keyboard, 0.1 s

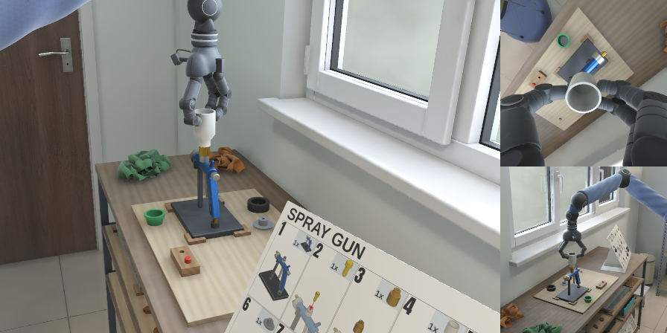R -98 334 1193, 0 100 0, 45 0 89, 42, tips 0 -35 160, 15 30 160, -15 30 160. Camera 603, 1 35 94, 100 -3 0

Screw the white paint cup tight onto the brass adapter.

> d1 w1 e5 x15
